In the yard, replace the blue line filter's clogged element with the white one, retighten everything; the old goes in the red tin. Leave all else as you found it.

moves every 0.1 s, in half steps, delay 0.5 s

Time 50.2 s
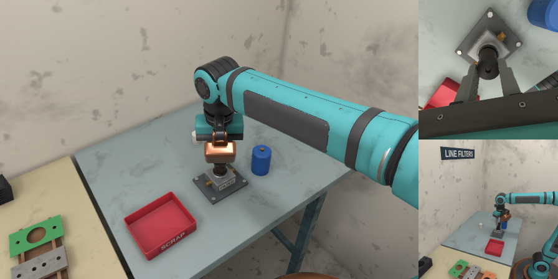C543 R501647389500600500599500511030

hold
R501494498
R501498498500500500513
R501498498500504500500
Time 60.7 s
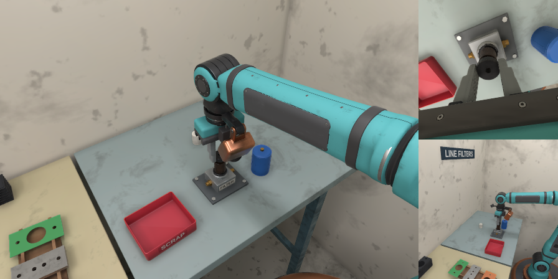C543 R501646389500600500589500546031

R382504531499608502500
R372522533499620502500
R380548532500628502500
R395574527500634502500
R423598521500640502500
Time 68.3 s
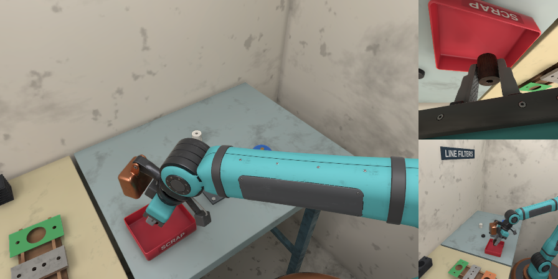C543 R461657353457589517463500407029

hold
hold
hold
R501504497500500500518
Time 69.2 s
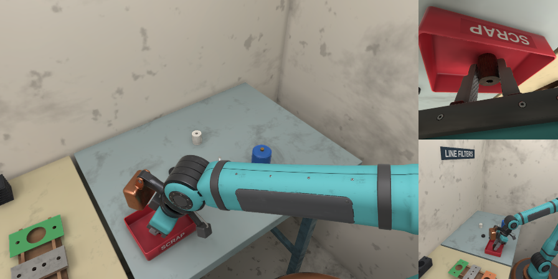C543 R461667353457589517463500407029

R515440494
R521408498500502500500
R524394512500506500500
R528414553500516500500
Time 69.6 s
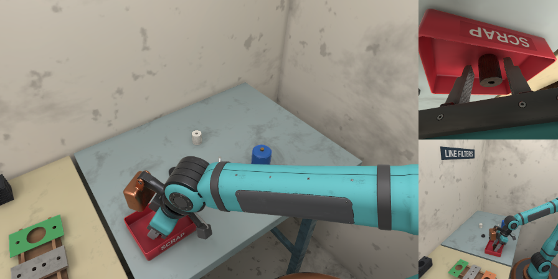C543 R461668353457589517463500407047

R534444599500526500503
R535478631500534500500
R537500646502536499500
R538512652503538501500
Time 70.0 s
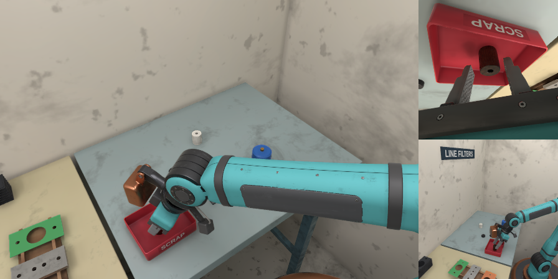C543 R463659353457589517463500407047

R540518656503536501504
R540520656503536501500
R539520656503534500500
R539520654503532500500
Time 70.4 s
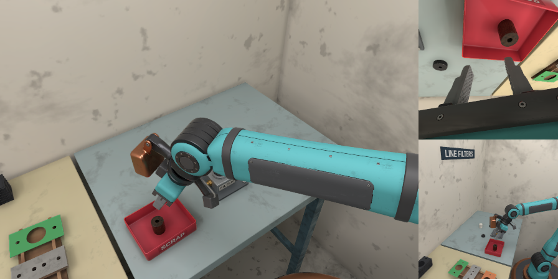C543 R468650364459589521453499412050

R539520654503530500504
R538520650503528500500
R537518645503526500500
R532516621501522498500
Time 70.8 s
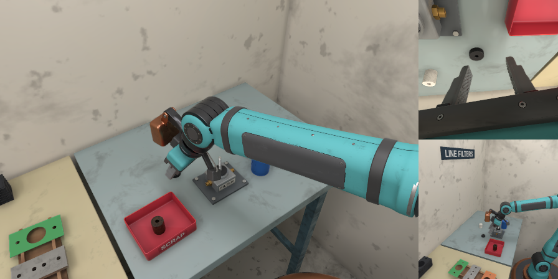C543 R473652388463588529437499423054

R525514595501516498500
R515508559503510500500
R510504530503506500500
R505500511
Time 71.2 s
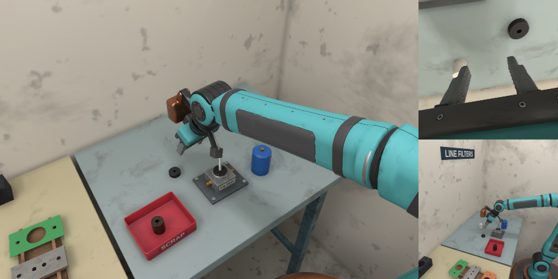C543 R480655415469588536423499436058

hold
hold
hold
R497522505
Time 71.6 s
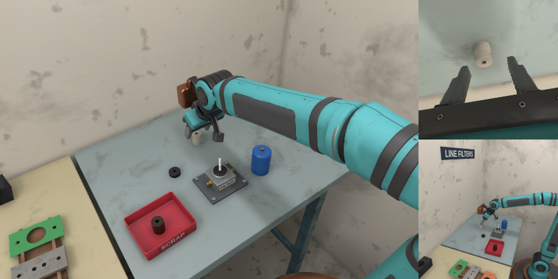C543 R483657429472588538419499442058

R492546509
R488562514
R491562513
R493544510
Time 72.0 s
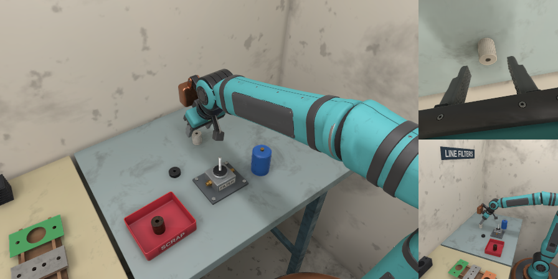C543 R484657430473588539418500443058

hold
hold
R501502498500500500468
hold
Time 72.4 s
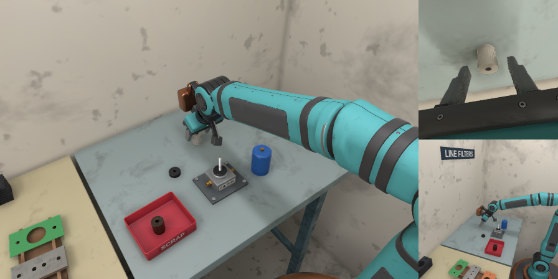C543 R482665432473588539418500443058

hold
hold
hold
R501498498500500500496
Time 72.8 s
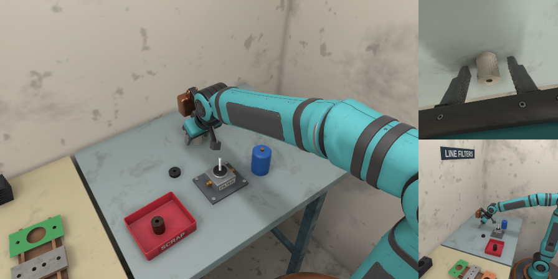C543 R482668433473588539418500443045

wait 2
R501472498
R505444493
R514420469500498500500
R526412438
R537414411500496500500
R543420396500494500500
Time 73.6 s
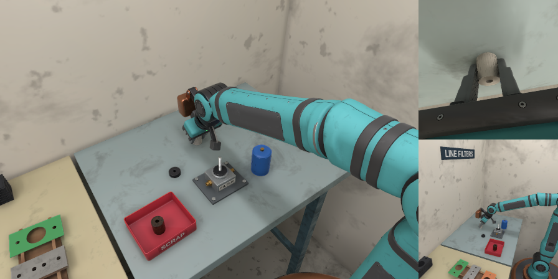C543 R482668433473588539418500443029

R548426390500494500500
R550428386500494500500
R550430385500492500500
R549436384500492500500
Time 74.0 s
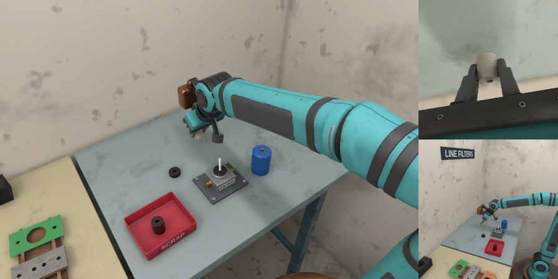C543 R485655426472588539418500442029

R546450389498492499500
R543470399498492499500
R530500430
R517524460
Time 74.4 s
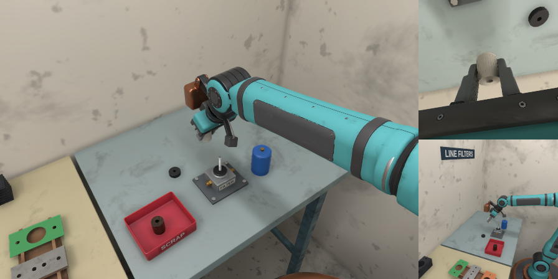C543 R492644408471588539420500440029

R506528484
R502518494
hold
hold
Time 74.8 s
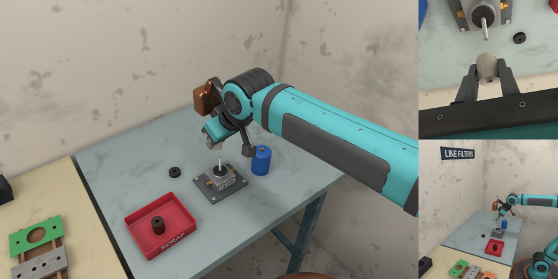C543 R498638394470588537423500437029

hold
R500506500
R499512502
R499516502
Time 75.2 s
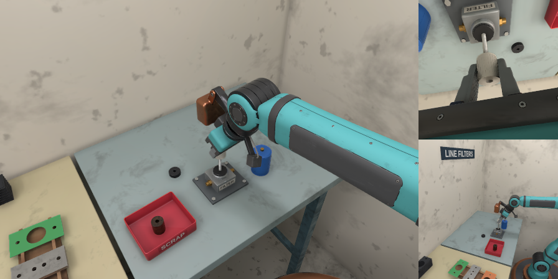C543 R500641390470588537423500436029

R500516500
hold
hold
hold
hold
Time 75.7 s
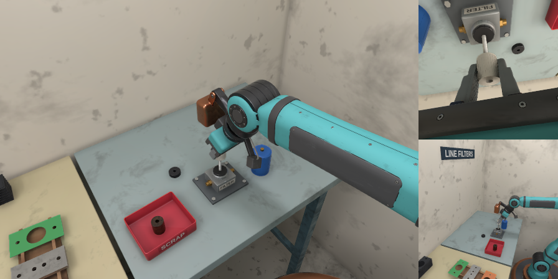C543 R500643390470588537423500436029

R500516500
R502530501
R502544501
R500548500
R500548500
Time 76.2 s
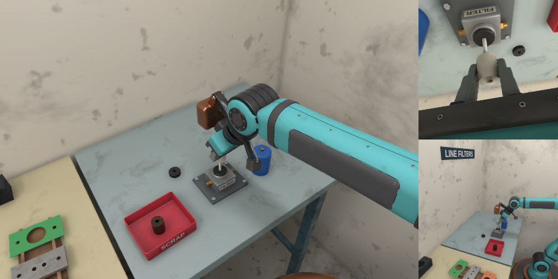C543 R500644390470588537423500436029

R500544500
R501530498
R500516500
hold
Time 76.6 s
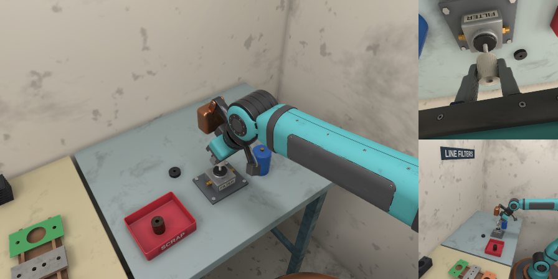C543 R500650391470588537423500436029

hold
R500506500500500500500
hold
R500506500500500500521
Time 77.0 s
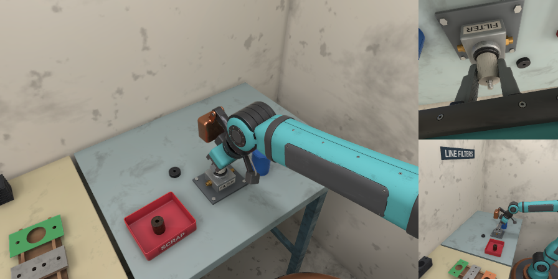C543 R500655391469588537423500436029

hold
R500504500
hold
R501494498500498500500
R505474494503492497500
R509452489505482494500
